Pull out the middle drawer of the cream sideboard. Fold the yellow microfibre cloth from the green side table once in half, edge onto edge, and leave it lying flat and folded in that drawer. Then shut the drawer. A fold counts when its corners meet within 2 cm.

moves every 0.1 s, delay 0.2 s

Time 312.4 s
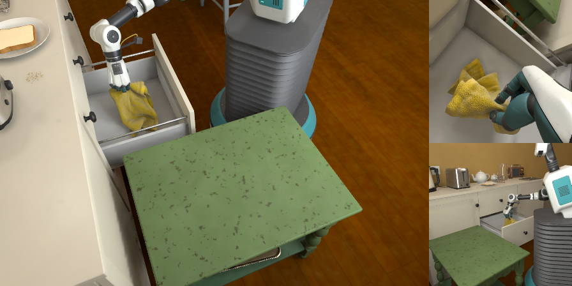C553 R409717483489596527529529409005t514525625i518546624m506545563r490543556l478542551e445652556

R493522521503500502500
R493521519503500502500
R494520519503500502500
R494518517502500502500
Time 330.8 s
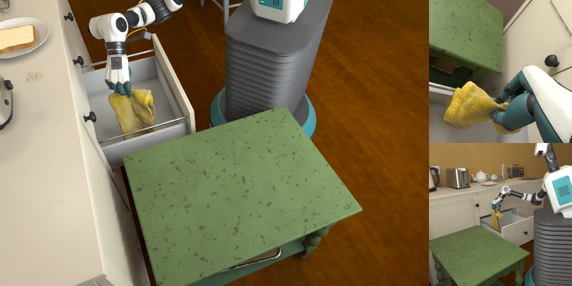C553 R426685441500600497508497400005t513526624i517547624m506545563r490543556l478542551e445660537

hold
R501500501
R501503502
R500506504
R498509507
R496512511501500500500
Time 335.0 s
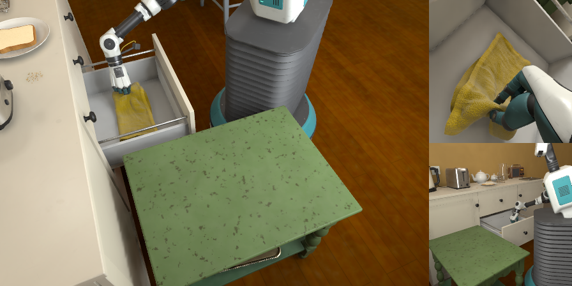C553 R402737500492598516536518409005t514526625i517547624m506545563r490543556l478542551e450657559

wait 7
R501498501
R501499502
R500500503501500500500
R499502505502500501500
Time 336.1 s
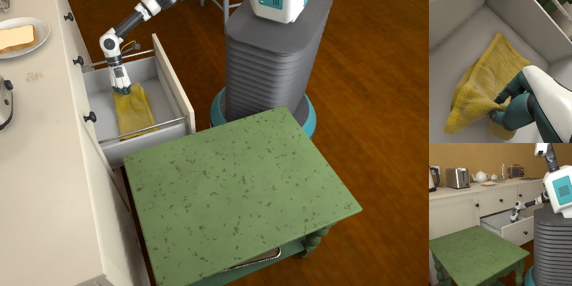C553 R402738500492598516536518409005t514526625i517547624m506545563r490543556l478542551e450657559

R498503506503500501500
R498506508503500501500
R498507508503499501500
R499509507503499501500
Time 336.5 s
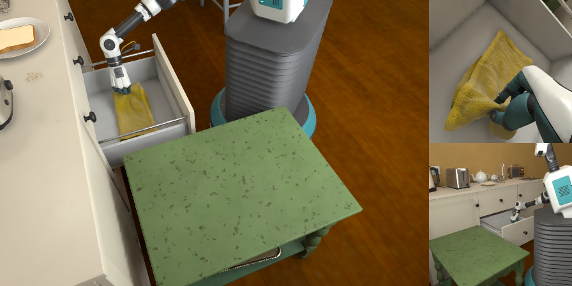C553 R402739502491598518536520409005t514526625i517546624m506545563r490543556l478542551e450658558

R499508506504500501500
R499508505503500501500
R499506504502500501500
R500504502501500501500
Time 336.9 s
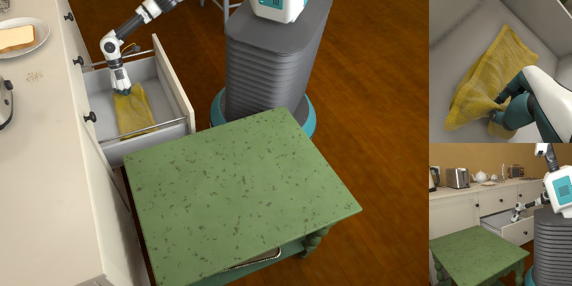C553 R401743505490597523536525410005t514526625i517546624m506545563r490543556l478542551e450660556

R500502502501500501500
hold
R501499501
R501498500
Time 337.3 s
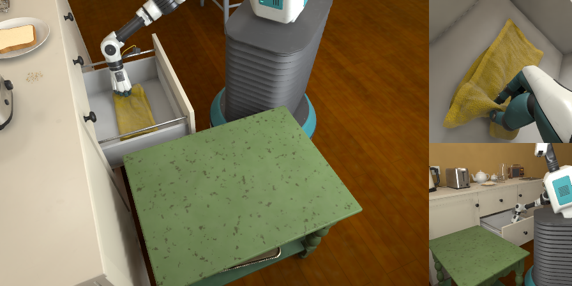C553 R400746506489596524536527411005t514526625i517546624m506545563r490543556l478542551e451661555

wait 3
R501502500498501499500
R501506500496502498500
R502511499494502497500
R502512498493502498500
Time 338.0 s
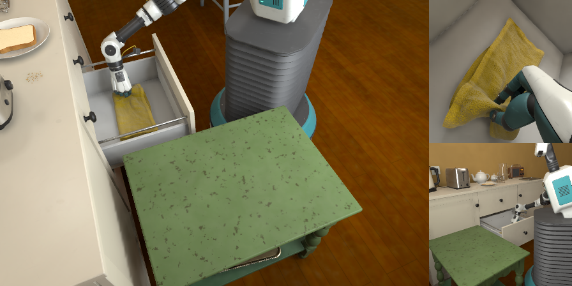C553 R400747505490597523536525410005t514526625i517546624m506545563r490543556l478542551e451662554

R502511499493503498500
R501508500494503499500
R501503500
R501500500
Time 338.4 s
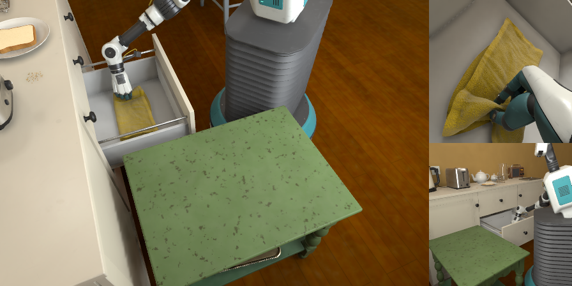C553 R401752505494599515533516407005t514526625i517547624m506545563r490543556l478542551e453665551

hold
hold
R500498505i501494498m500500501l500500501
R498498509t502509499i500502500m500499505r500499502l501499503
R497497511t501505499i498513501m500498508r500498507l501498507
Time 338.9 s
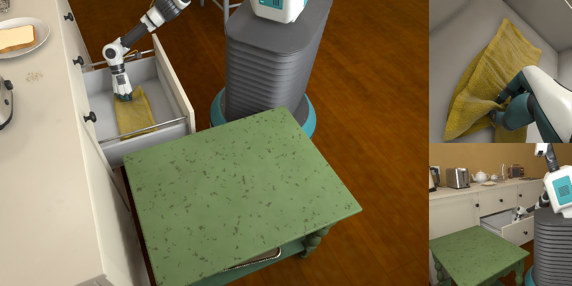C553 R401753504494599513533514407005t514526625i517547624m506545563r490543556l478542551e453665551

R498497509t501507500i498514502m500500506r500498509l500498505
R498497509t502501499i498519499m500500506r500499506
R498497508t501500500m500500502r500499503l500500502
R498497508t501495500i499516498m500500502r500500502
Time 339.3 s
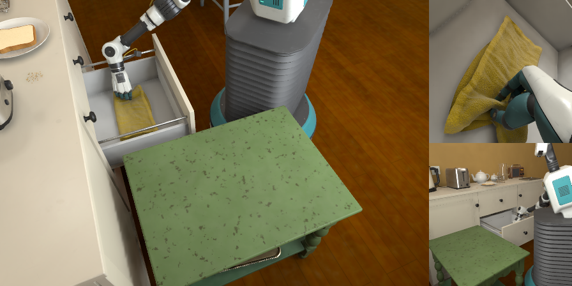C553 R399752508494599513533514407005t514530625i516558626m506544570r490540564l478540557e453664552

R499497507t500493500i499514498m500500502r500500501
R499498506i499511499l500500501
R500498505t500494500i500509500
R500497503i500505501
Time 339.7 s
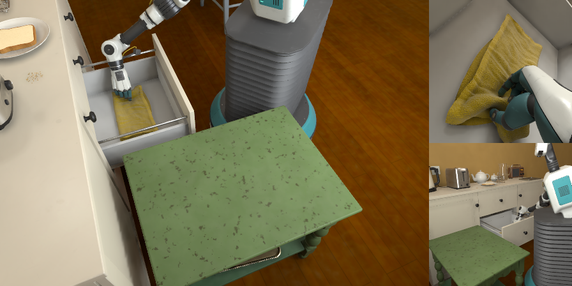C553 R398752511494599513533514407020t515525624i515576623m506543574r490540566l478540558e452664553

R500497503i500502501
Ri500499502
Ri500497502
Ri500495501
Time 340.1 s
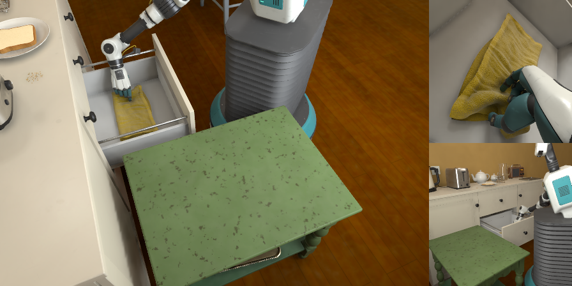C553 R398752512494599513533514407027t515521624i515582624m506543574r490540566l478540559e452663553

Ri501494501
Ri501494500
hold
Ri500496500
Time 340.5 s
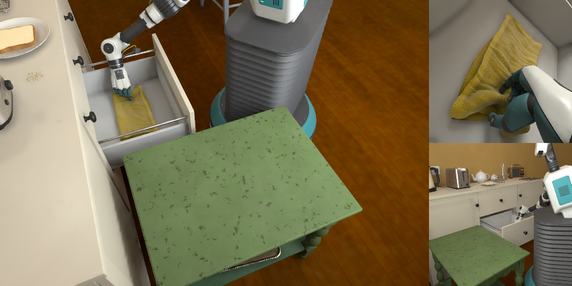C553 R398752512494599513533514407025t515520624i515576626m506543574r490540566l478540559e452663553

hold
R501496500
R502493500501500500500
R502488499502499500500
R502483498503499501500
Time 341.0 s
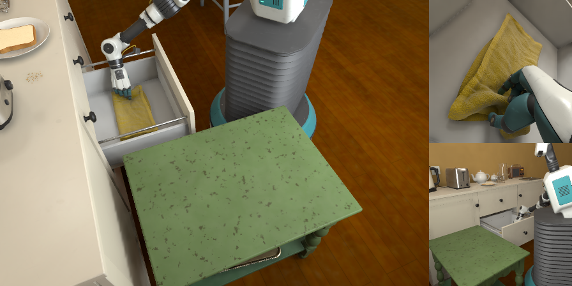C553 R398752512494599513533514407023t515521624i515572626m506543574r490540566l478540559e452663554

R502478497503498501500i500501500
R503474498504498501500
R503473497504497501500
R503475497504498501500
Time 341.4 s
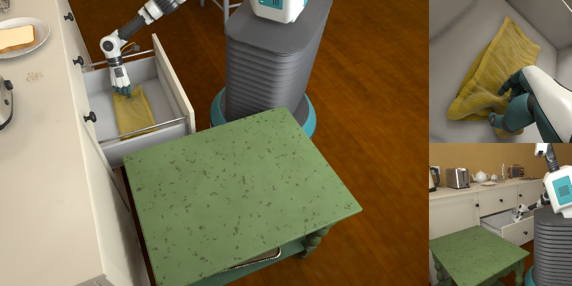C553 R398746511493598516534518408023t515521624i515572626m506543574r490540566l478540559e451658558

R503480498503498501500
R503485499502499500500
R502490500501499500500
hold
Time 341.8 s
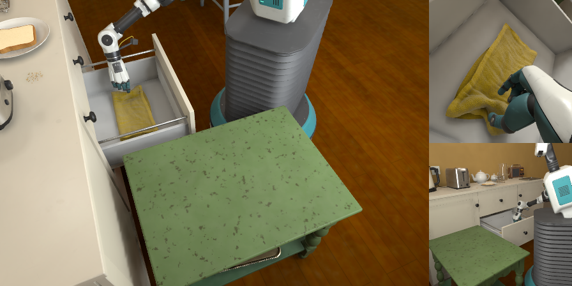C553 R399737511491597521537523410023t515521624i515573626m506543574r490540566l478540559e448653562

hold
hold
R501501499501500501500t500505500i500494500
R500504499502500502500
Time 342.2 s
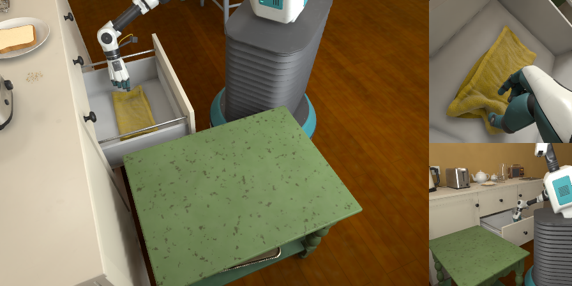C553 R399736511491597522537523410023t515521624i515573626m506543574r490540566l478540559e448652563

R498506504504501502500t500505500i500494500
R496506511504501502500t500504500i500493500
R495506515505500502500t500504500i500493500
R495506515505499502500t499504500i500493500
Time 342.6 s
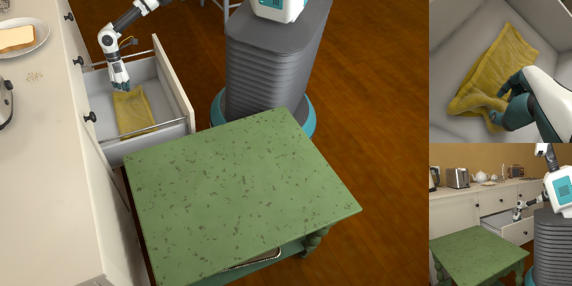C553 R398739512490596526536528411014t515526624i515566626m506543574r490540566l478540559e449654561

R496505513504500502500t500504500i501493500
R497505511503500502500t500504500i501493500
R498506509t500504500i501493499
R499507506t500505500i501494499
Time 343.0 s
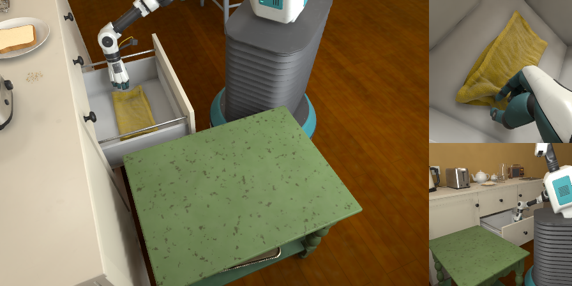C553 R396742517487594531536534413004t515531624i516557626m506543574r490540566l478540559e449654561

R500508503t500505500
R501509501t500505500i500498500
R502512498t500505500
R502514497t500505500
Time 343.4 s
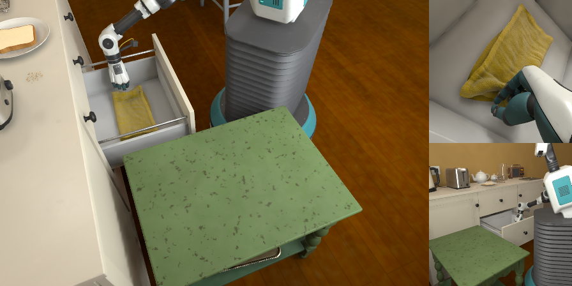C553 R395746519487594531536534413000t515537624i517551625m506543574r490540566l478540559e449657559

R503514495t500505500
R503512496t500505498i501495498
R503507497t500505498i501493498m500500497r500500498l501500499
R501502499t501509497i502488496r500500497l501500498
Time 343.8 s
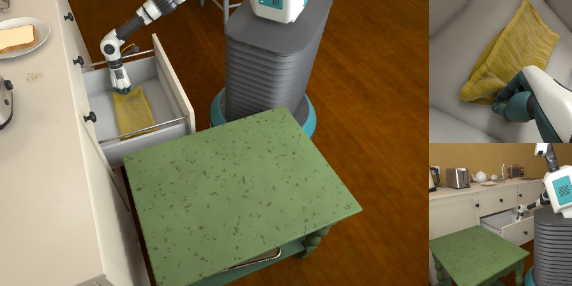C553 R396752517487594531536534413000t515540625i517552626m506543574r490540566l478540559e451661554

Rt502515495i503484494m500500497r500500497l501500497
Rt502515494m500500497r500500497
Rt502516494i503485493m500500497r500500497l500500498
Rt502517494m500500497r500500497l500500498
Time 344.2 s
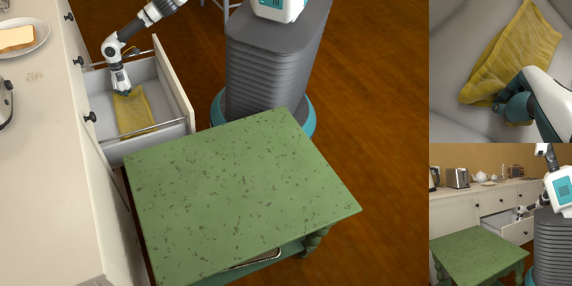C553 R396753517487594531536534413000t515539625i517549625m506543570r490540563l479540556e451662553

Rm500500497r500500497l500501498
Rm500500497r500500497l501501498
Rm500500497l500501498
Rt502516494m500500497r500501498l500501498
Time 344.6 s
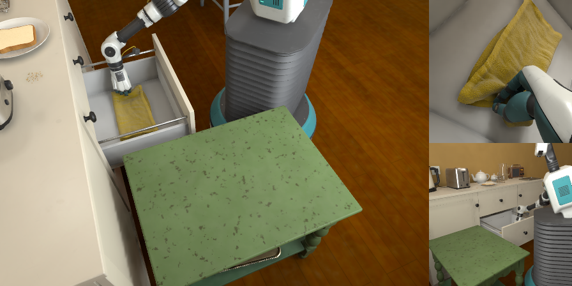C553 R396753517487594531536534413000t514540624i517549625m506544566r490540559l479540554e451662553

Rm500501498
Rm500501498l500501499
R502498500m500501499r499501499
R503497496l500500499
R504497493r500501499
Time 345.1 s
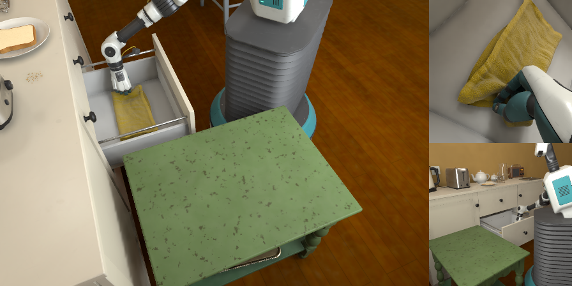C553 R396753517487594531536534413000t514540624i517549625m506545563r490541557l478542552e451662553

R504499493r500502499
R503502496
R501502500501500500500
R500500503502500501500
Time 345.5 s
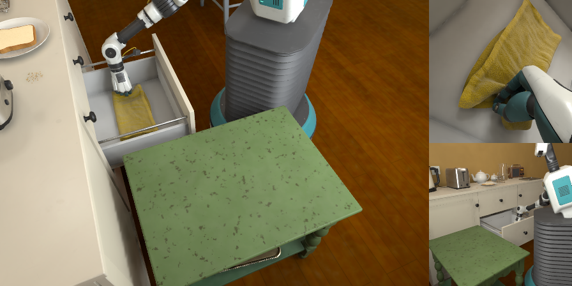C553 R397753515487594532536534413000t514540625i517549625m506545563r490543556l478542551e451663553

R499500506502500501500i503485494
R497500510503500501500
R497500511504500501500
R497500512504500502500
